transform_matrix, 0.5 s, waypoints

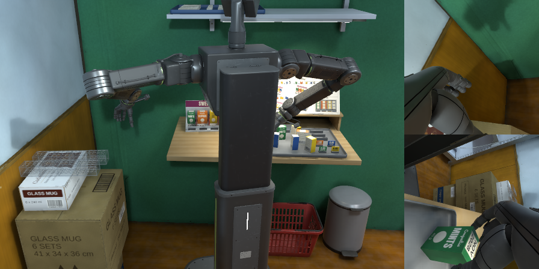R 260 -217 72, 43 24 -87, -48 88 0, 38, tips 12 4 104, 13 74 105, 5 37 62, -8 34 56, -18 33 50. L 342 429 181, 0 0 -100, -90 -43 0, 81, tips 13 10 103, 18 -89 104, 3 -90 105, -11 -90 102, -24 -88 86. Base. Camera -1270 405 802, 90 -19 -40, -20 -98 0
right matrix: -0.761 -0.482 0.435 0.260 -0.417 0.876 0.241 -0.217 -0.497 0.002 -0.868 0.072; gripper: 0.038; thumb: 0.012 0.004 0.104; index: 0.013 0.074 0.105; middle: 0.005 0.037 0.062; ring: -0.008 0.034 0.056; little: -0.018 0.033 0.050
left matrix: 0.427 -0.904 -0.001 0.342 -0.904 -0.427 -0.002 0.429 0.001 0.002 -1.000 0.181; gripper: 0.081; thumb: 0.013 0.010 0.103; index: 0.018 -0.089 0.104; middle: 0.003 -0.090 0.105; ring: -0.011 -0.090 0.102; little: -0.024 -0.088 0.086
base: 0.000 0.000 0.000

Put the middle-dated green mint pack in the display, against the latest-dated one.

right matrix: -0.761 -0.482 0.435 0.259 -0.418 0.876 0.239 -0.217 -0.497 0.000 -0.868 0.071; gripper: 0.027; thumb: 0.012 0.010 0.104; index: 0.013 0.065 0.105
left matrix: 0.427 -0.904 -0.001 0.342 -0.904 -0.427 -0.001 0.429 0.001 0.001 -1.000 0.181
